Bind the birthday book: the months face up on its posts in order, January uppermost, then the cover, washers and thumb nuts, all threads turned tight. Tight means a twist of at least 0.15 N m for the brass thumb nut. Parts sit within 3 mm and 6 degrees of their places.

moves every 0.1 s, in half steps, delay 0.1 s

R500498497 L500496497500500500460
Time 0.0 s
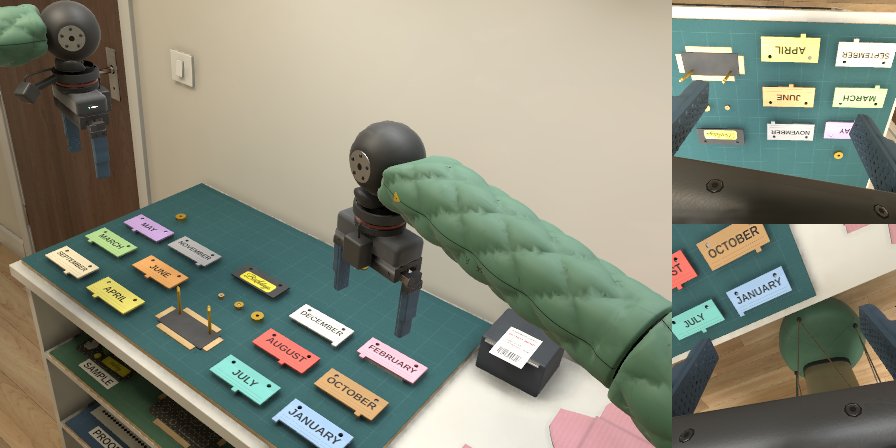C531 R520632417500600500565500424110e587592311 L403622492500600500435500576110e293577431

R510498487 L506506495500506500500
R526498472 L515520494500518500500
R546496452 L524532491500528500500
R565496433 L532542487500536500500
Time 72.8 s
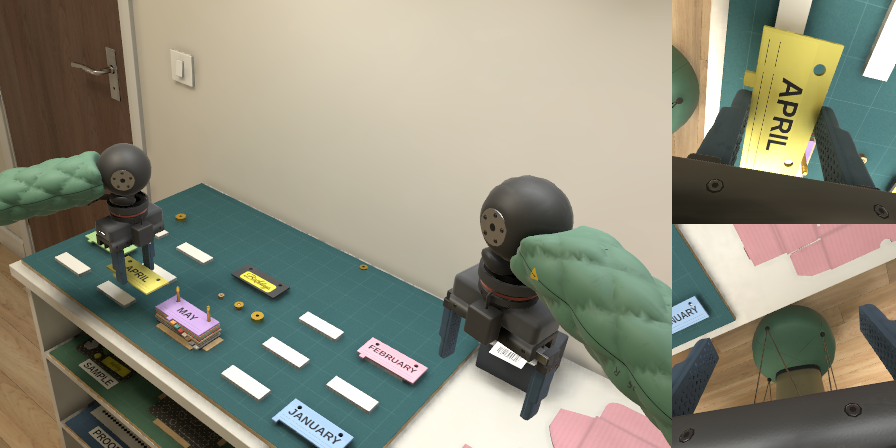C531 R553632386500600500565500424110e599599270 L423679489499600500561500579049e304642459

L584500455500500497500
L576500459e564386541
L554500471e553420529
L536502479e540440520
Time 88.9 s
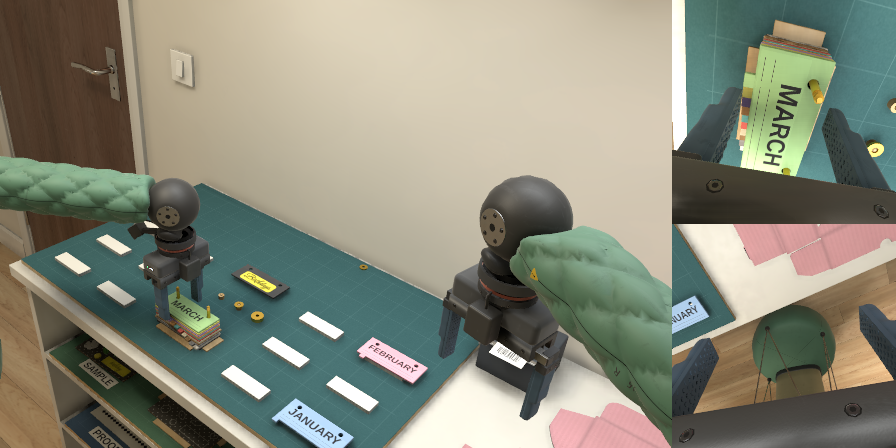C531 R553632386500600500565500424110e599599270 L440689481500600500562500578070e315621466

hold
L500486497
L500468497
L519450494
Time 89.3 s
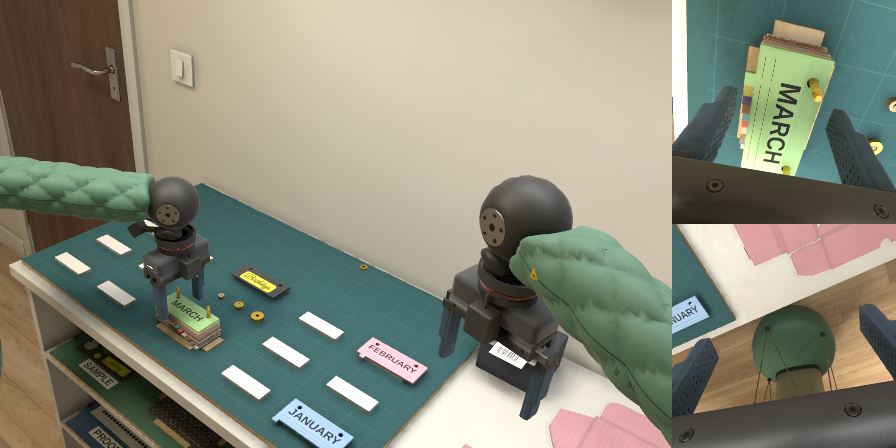C531 R553632386500600500565500424110e599599270 L440686481500600500562500579070e315621466

L548442489
L580456483
L602482477e625378536
L614504475e640398537
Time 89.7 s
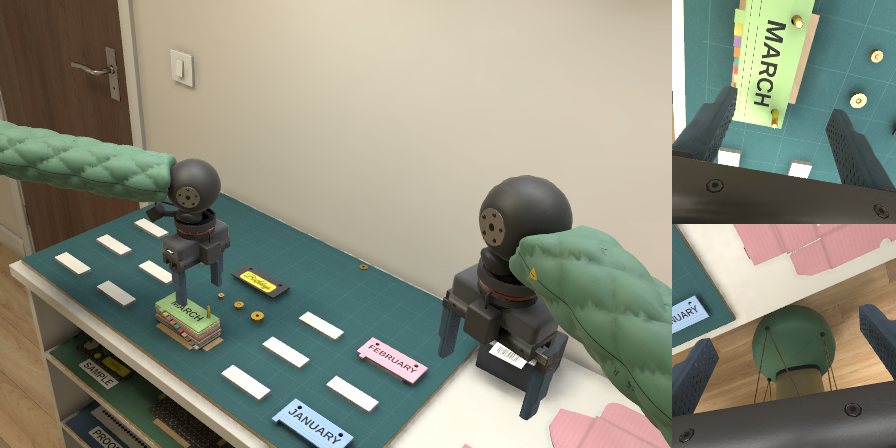C531 R553632385500600500565500424110e599599270 L456678479500600500562500578070e332599472

L612512477e643420532
L612514477e645434526
L614512475e647448520
L614510475e645460516
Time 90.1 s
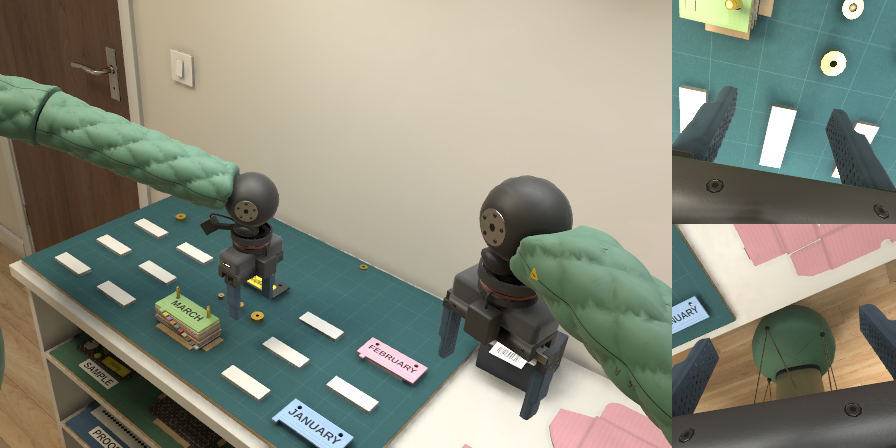C531 R553632386500600500565500424110e599599270 L480682474499600500562501579070e360584477

L614510475e642472511
L612510477e640482507
L612512477e638492503
L615510476e638498499
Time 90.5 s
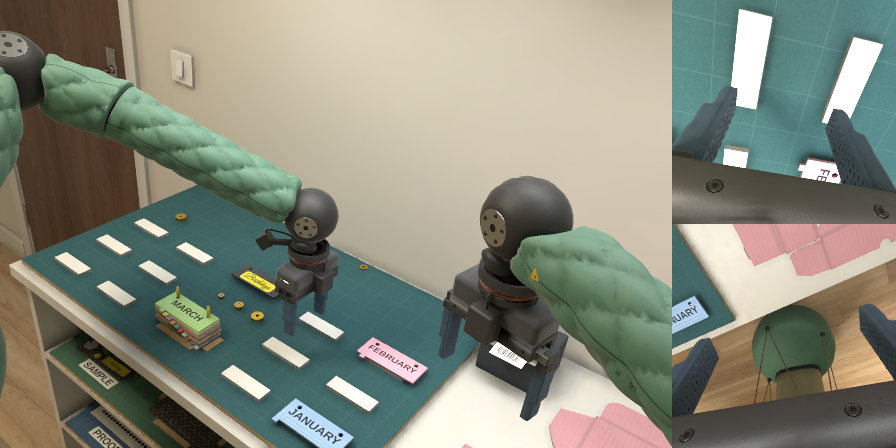C531 R553632385500600500565500424110e599599270 L504685470499600500562500578070e388579478

L612512477e634506495
L612510477e630510490
L606510479e620516487
L586508482501498498500
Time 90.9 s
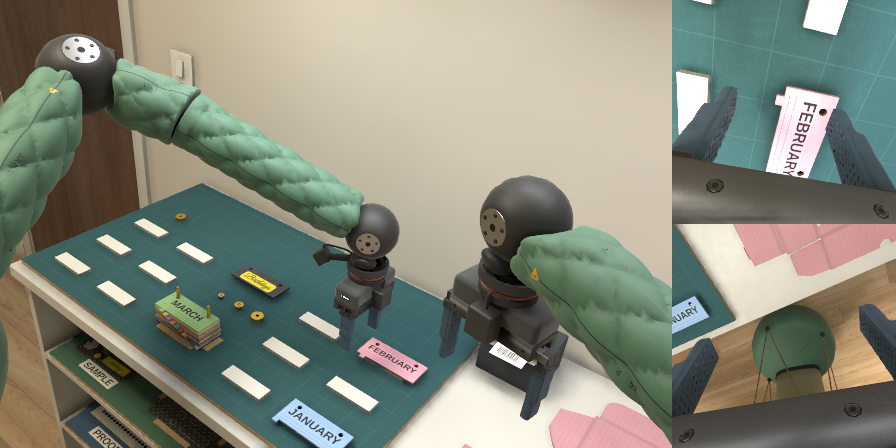C531 R553632385500600500565500424110e599599270 L528688465499600500562501578070e413579475

L561504485
L533500492
hold
hold
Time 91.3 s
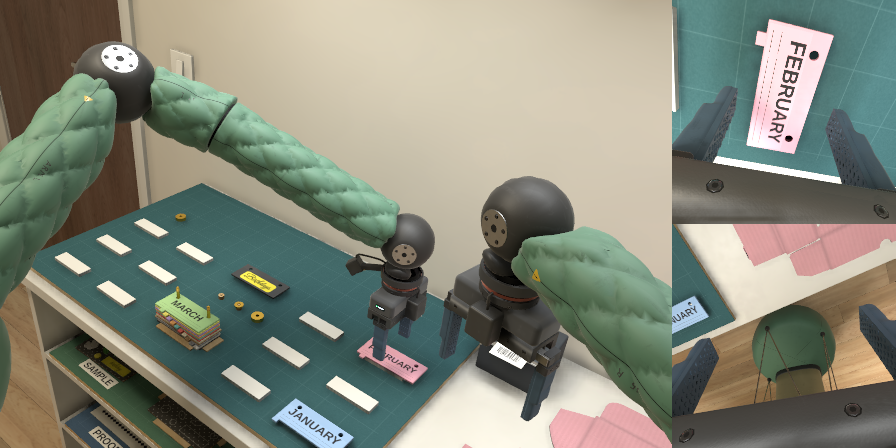C531 R553632385500600500565500424110e599599270 L537689463500600500561500579070e422579474

hold
hold
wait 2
L497498500
hold
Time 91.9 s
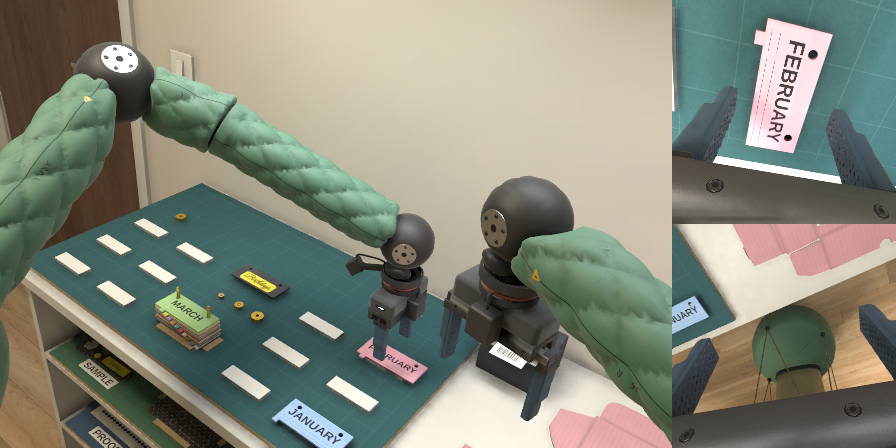C531 R553632385500600500565500424110e599599270 L537689463500600500561500579070e421579474

hold
hold
L498514499
L500532497
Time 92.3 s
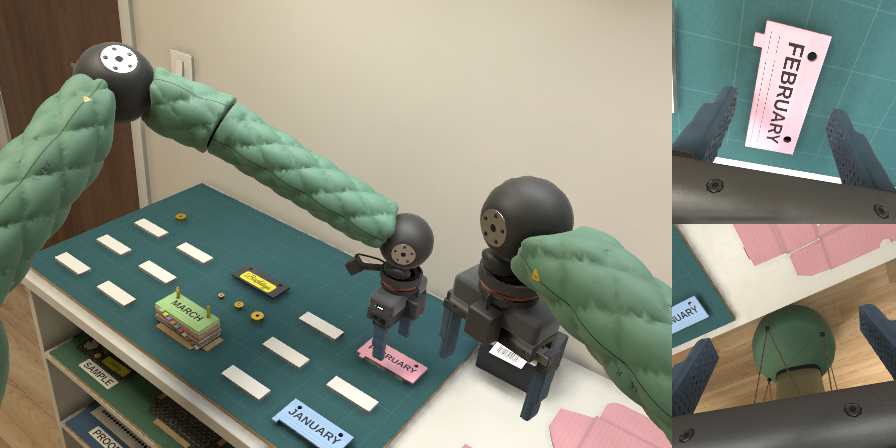C531 R553632385500600500565500424110e599599270 L537689464500600500561500579070e422580474

L500540497
L500532500
L498520499
hold
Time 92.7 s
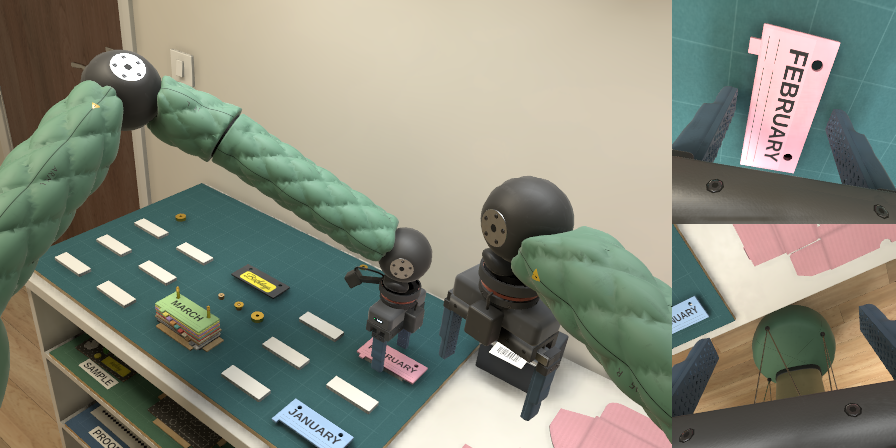C531 R553632385500600500565500424110e599599270 L537697464500600500561500579070e424583475

hold
hold
hold
hold
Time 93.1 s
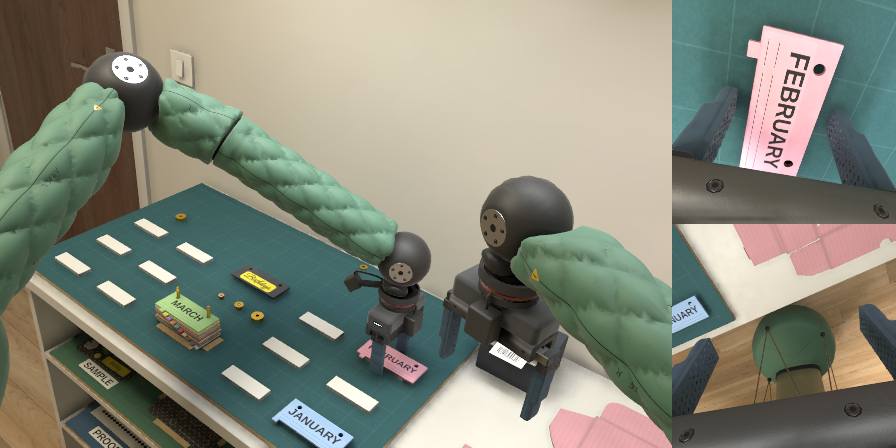C531 R553632385500600500565500424110e599599270 L537698464500600500561500579070e424583475

L498496499500500500476
hold
hold
hold
hold
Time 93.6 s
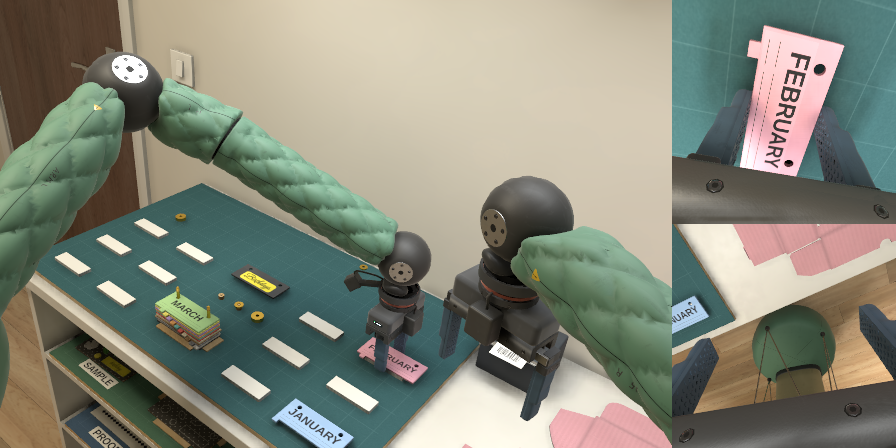C531 R553632385500600500565500424110e599599270 L537697464500600500561500579049e424583475

hold
L498498499500500500495
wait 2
L498480499
L498460499
L491430498
L476414502
L446424509
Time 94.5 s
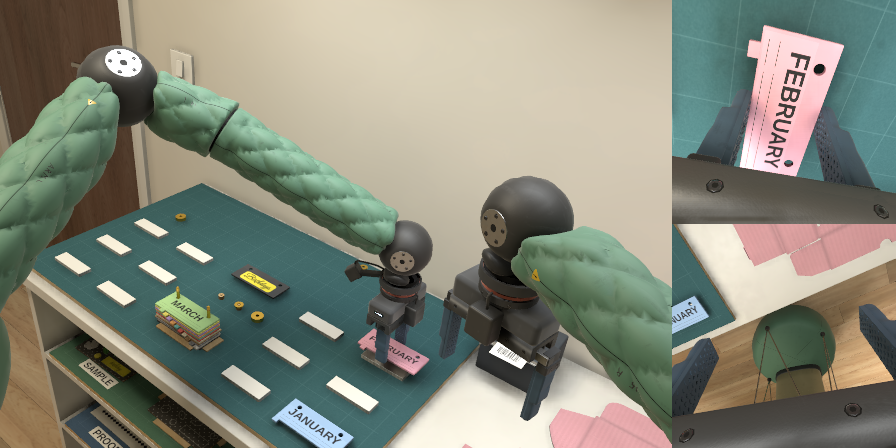C531 R553632385500600500565500424110e599599270 L536688464500600500561500579049e418577474

L416452512e422496514
L398480516
L390494520
L391500519
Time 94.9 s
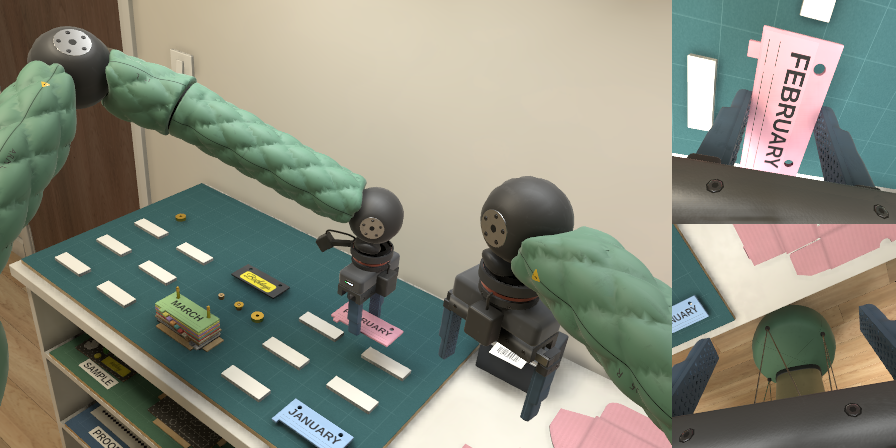C531 R553632385500600500565500424110e599599270 L518679467501600500561500579049e397576476

L392500517
L391498516
L391498516
L391498516e398538503
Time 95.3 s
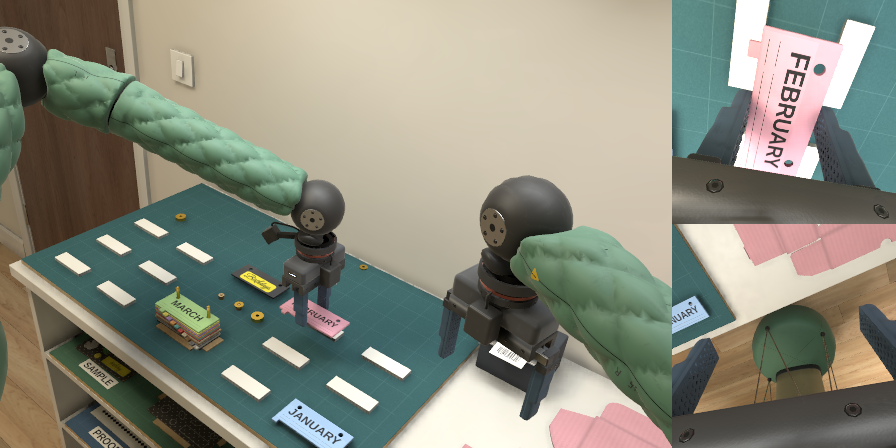C531 R553632385500600500565500424110e599599270 L495680471501600500561500579049e373580477

L392500517
L395500517
L392498517
L391498516
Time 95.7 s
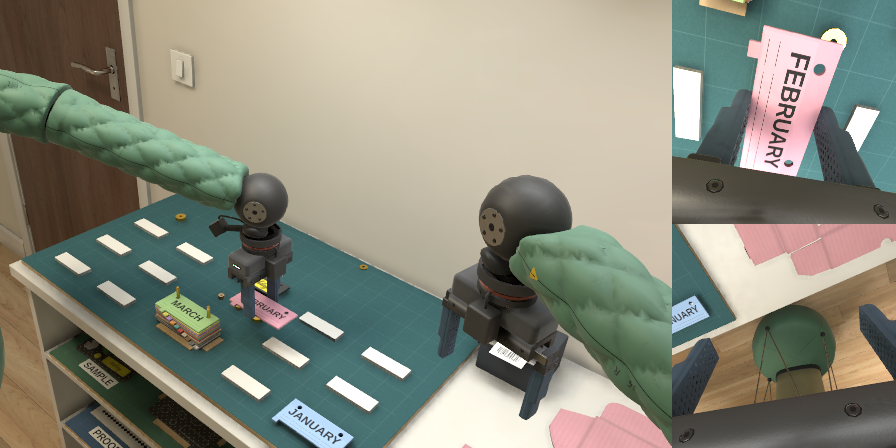C531 R553632386500600500565500424110e599599270 L472680475501600500561500579049e347590475

L394498515e394576481
L398498516e397588478
L406500515
L432498511
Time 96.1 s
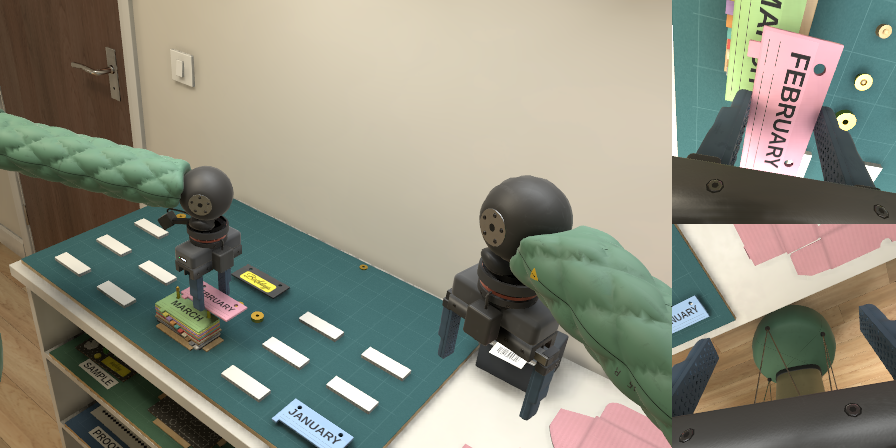C531 R553632385500600500565500424110e599599270 L451681479501600500561500579049e323610469

L456498505
L479496502
hold
hold
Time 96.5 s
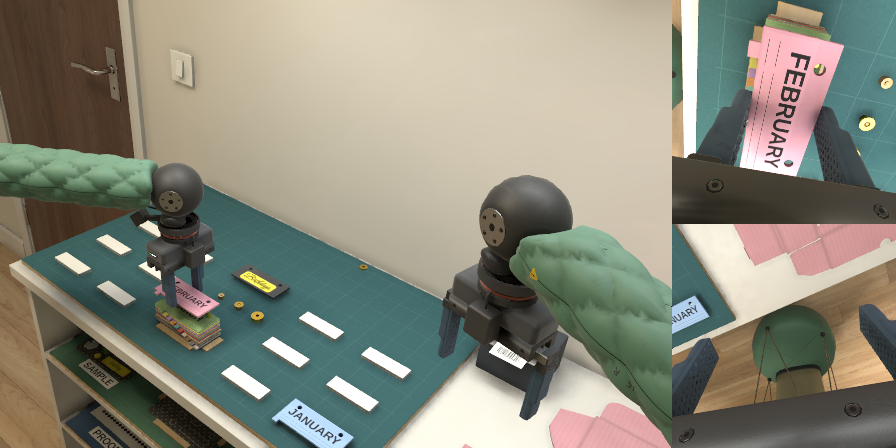C531 R553632385500600500565500424110e599599270 L442681480500600500561500579049e317617467

hold
hold
hold
L500494497
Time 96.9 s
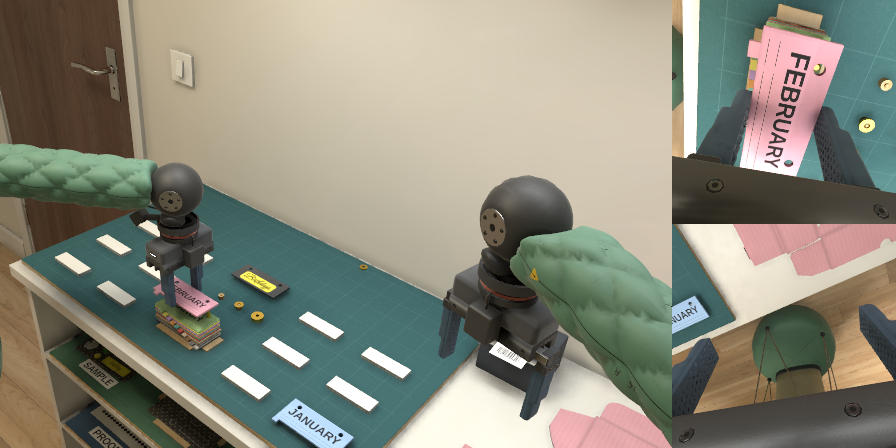C531 R553632386500600500565500424110e599599270 L442681480500600500561500579049e317617467

L501494496
hold
hold
hold
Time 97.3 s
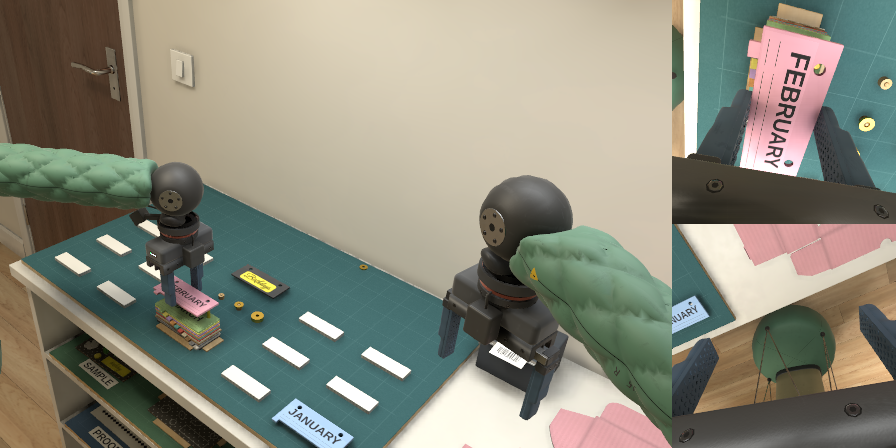C531 R553632385500600500565500424110e599599270 L443681480500600500561500579049e317617467

L500502497
L500510497
L500520497
L500524497
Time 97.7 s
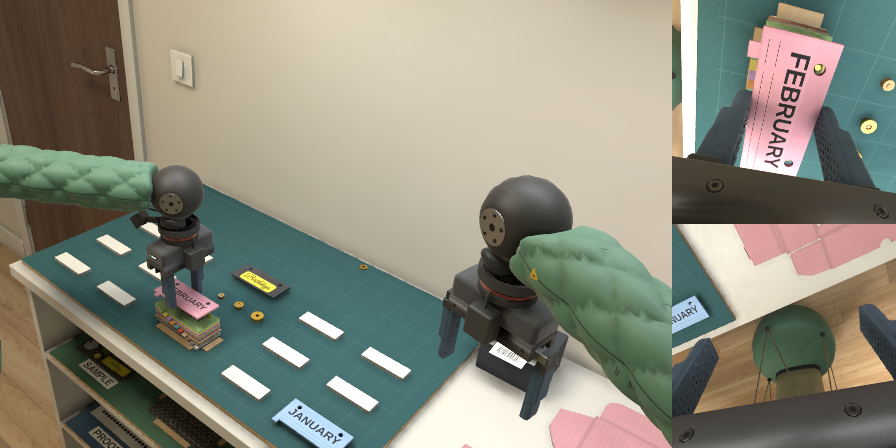C531 R553632385500600500565500424110e599599270 L443683480500600500561500579049e317617467

L500522497
L498518496
L498510496
hold
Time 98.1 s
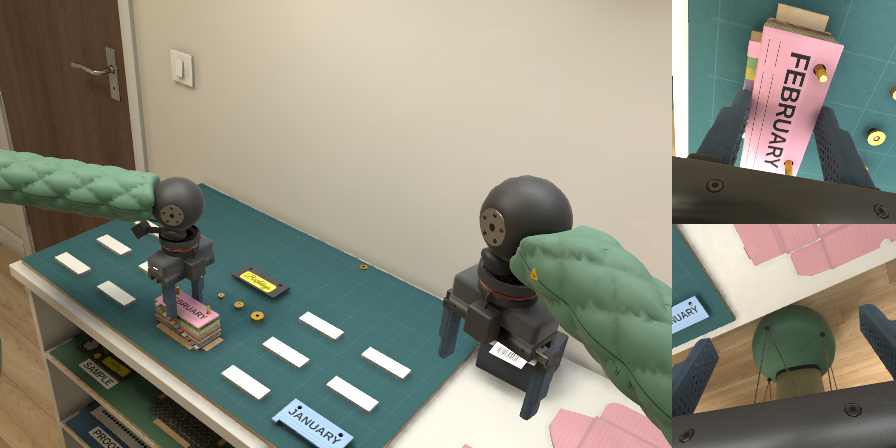C531 R553632386500600500565500424110e599599270 L443688480500600500561500579049e317617468

hold
L500496497500500500521
hold
hold
hold
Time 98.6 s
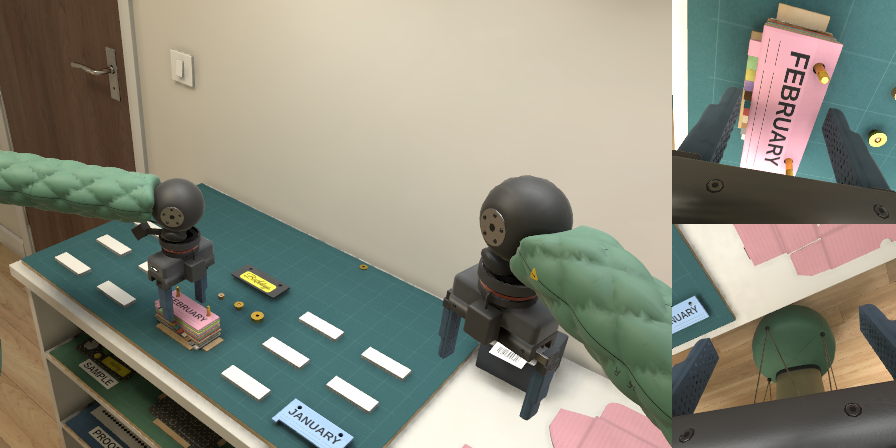C531 R553632386500600500565500424110e599599270 L443688480500600500561500579070e318617468

L500494497
L501480496
L507466490
L531468468
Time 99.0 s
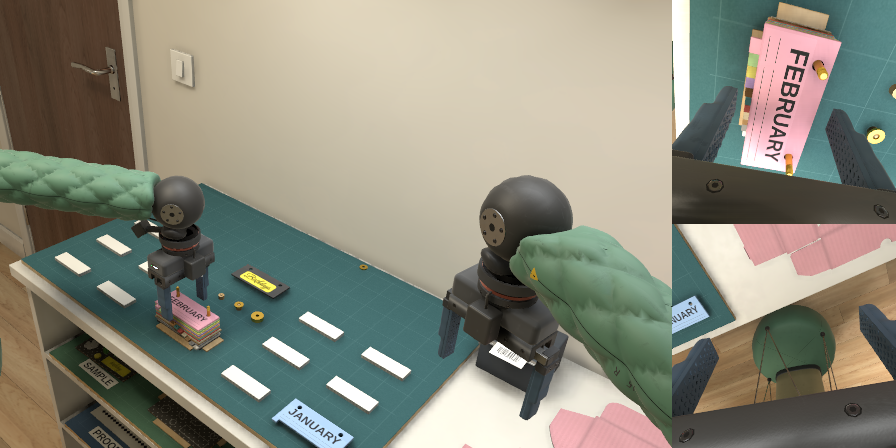C531 R553632386500600500565500424110e599599270 L443685479500600500561500579070e318616468

L557480443e575416526
L575494426e599406531
L580502423e610408530
L579506421e618416526
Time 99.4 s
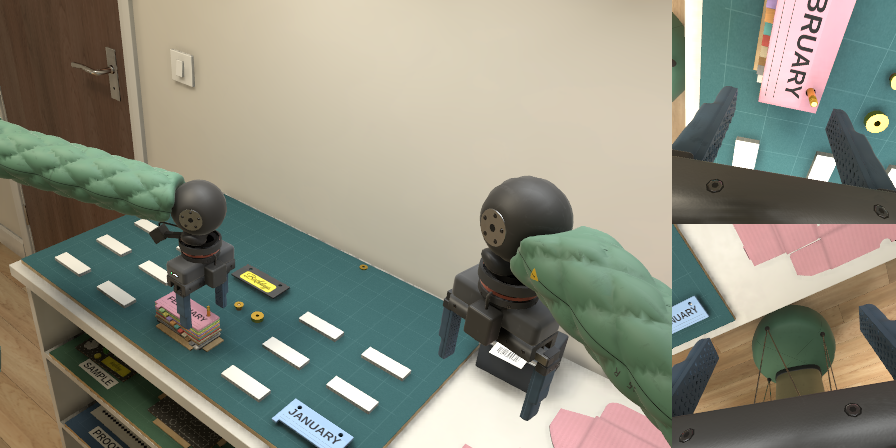C531 R553632385500600500565500424110e599599270 L458683466499600500561500579070e335598473

L579506421e625426523
L577506423e626438519
L581506421e634442515
L580506423e633452509
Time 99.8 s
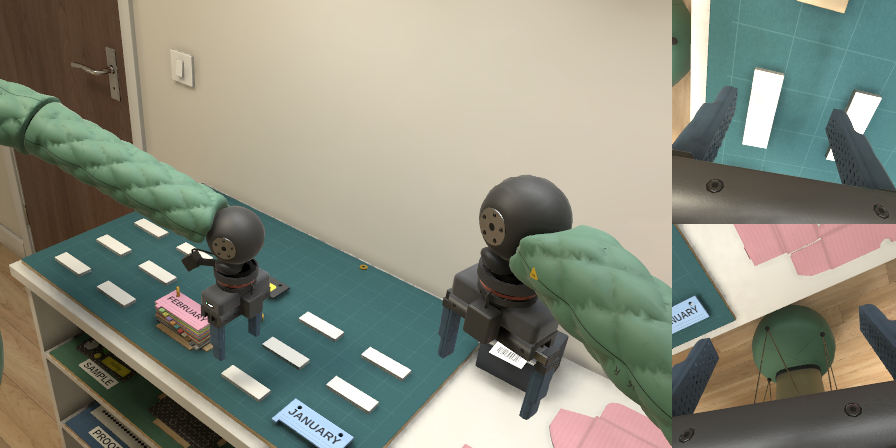C531 R553632386500600500565500424110e599599270 L474685450499600500561500579070e360583476

L579506424e634460505
L580506423e637466500
L579506424e634474495
L574506428e626482492
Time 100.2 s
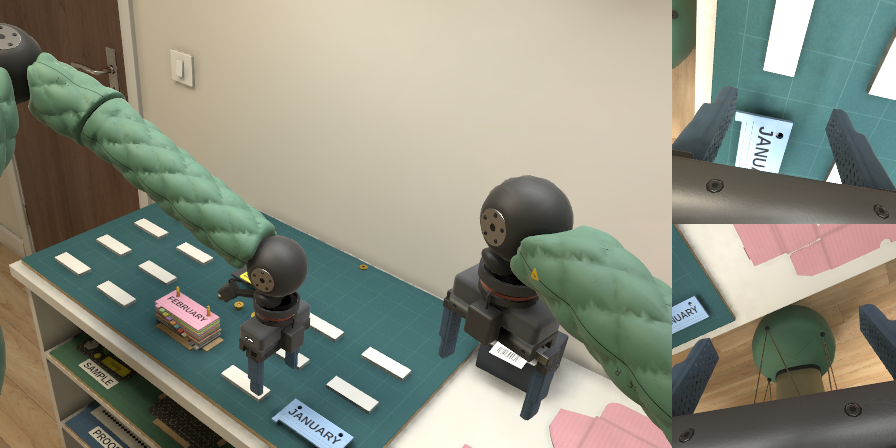C531 R553632385500600500565500424110e599599270 L494688432499600500561500579070e387575476

L567504433e613488489
L551502448e587494490
L531500468e556502495
L514498485
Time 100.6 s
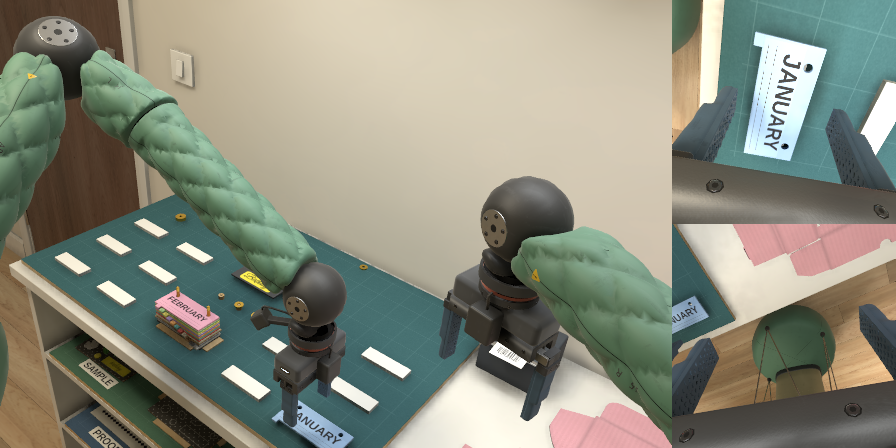C531 R553632385500600500565500424110e599599270 L503689424499600500561500579070e404572473

hold
hold
hold
hold
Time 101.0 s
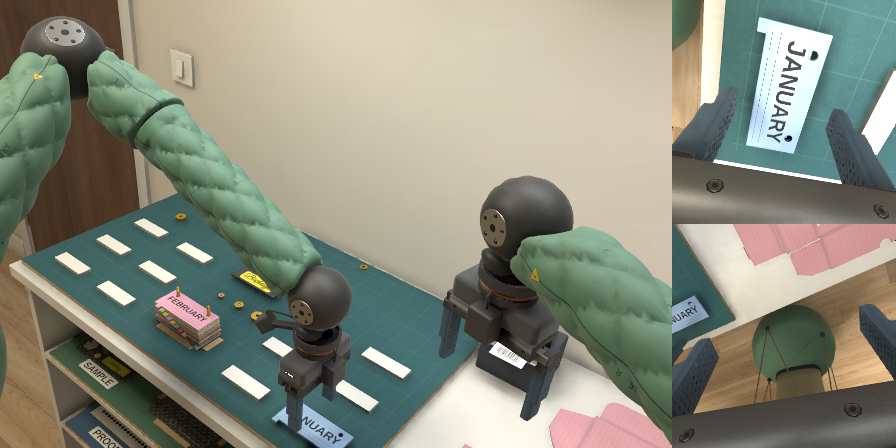C531 R553632385500600500565500424110e599599270 L504689423500600500561500579070e405572473

hold
L498498499
hold
L498498499
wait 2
L498516499
L500534497
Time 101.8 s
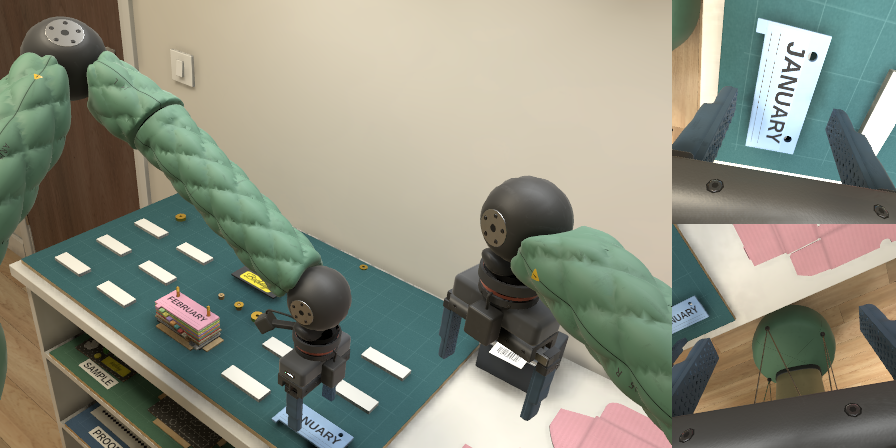C531 R553632385500600500565500424110e599599270 L503690423500600500561500579070e405572474

L501540498
L501532498
L500518497
hold
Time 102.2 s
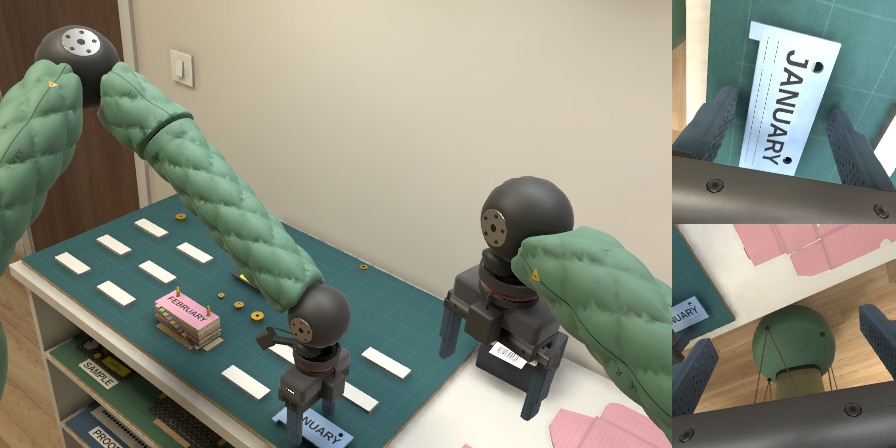C531 R553632385500600500565500424110e599599270 L504697423500600500561500579070e409575474

hold
hold
L498498499
L498498499500500500476
L498498499
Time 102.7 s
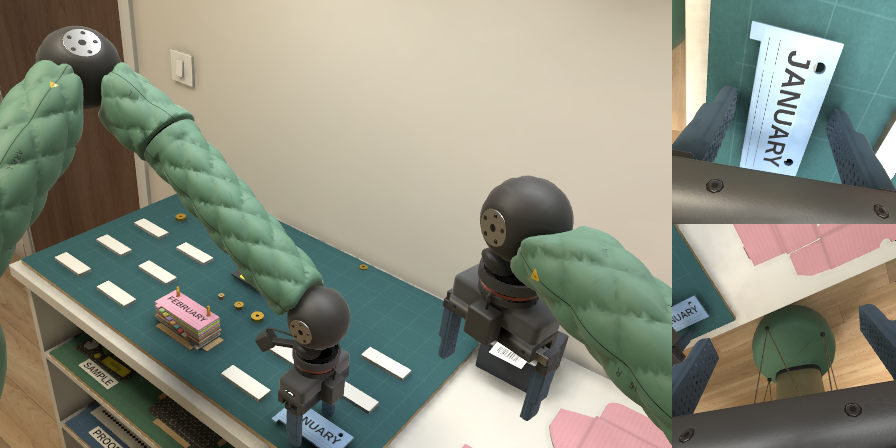C531 R553632385500600500565500424110e599599270 L504697423500600500561500579070e409575474

hold
hold
hold
hold
L498498499501500498495
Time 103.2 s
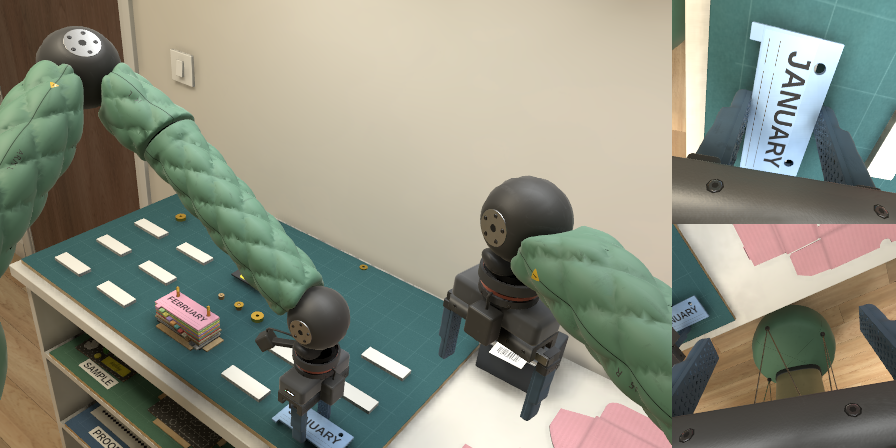C531 R553632385500600500565500424110e599599270 L504697423500600500561500579049e409575474

hold
hold
L498482499
L498460499
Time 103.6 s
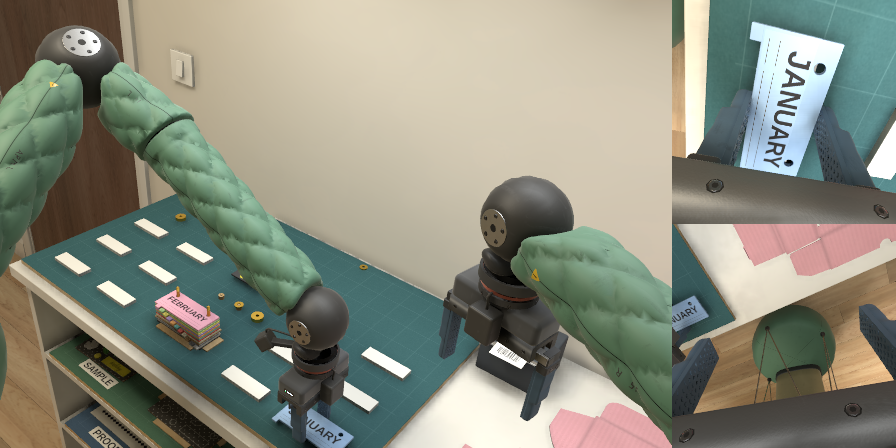C531 R553632385500600500565500424110e599599270 L504696423500600500561500579049e409574474

L493430502e471484496
L484414511e452482497
L460426533e425494504
L438452556e404512511
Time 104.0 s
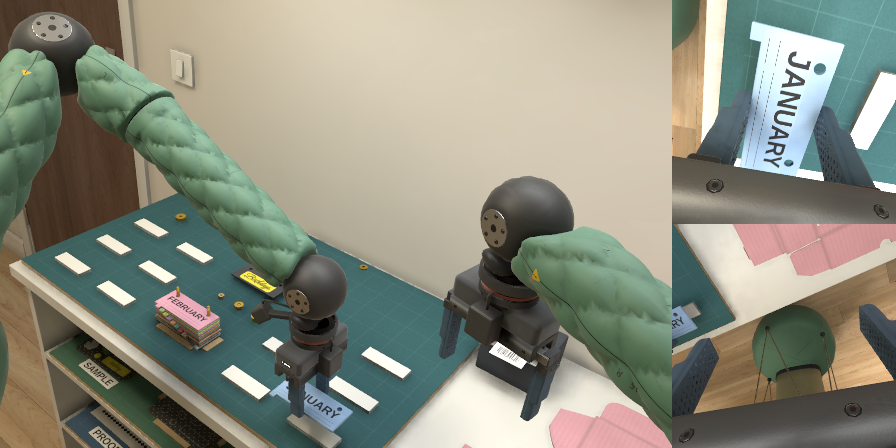C531 R553632385500600500565500424110e599599270 L500681426501600500561499579049e396570473

L424480568e396530515
L421494573e395538514
L421500573e398544509
L421500573500500503500e398548506
